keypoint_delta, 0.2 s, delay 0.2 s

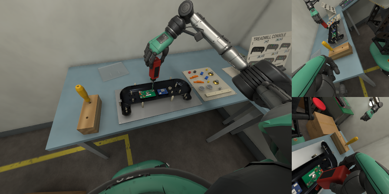R 52 302 441, -12 98 14, -83 -2 -56, 35, tips 23 22 124, 22 73 126, 4 72 126, -13 65 121, -28 68 109. L -521 293 95, 0 100 -1, -87 0 -49, 16, tips 17 -25 107, 17 -68 108, 6 -43 74, -10 -41 66, -21 -39 59. Base. Head -15 47. Camera 515, 2 79 62, 100 -2 0

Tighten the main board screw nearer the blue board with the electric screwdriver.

R500507500487499491512500508t500541483i498475492m500487495r501497499l500500500 L500500500504500501496500497t500500500i500500500m500500500r500500500l500500500 B500500500
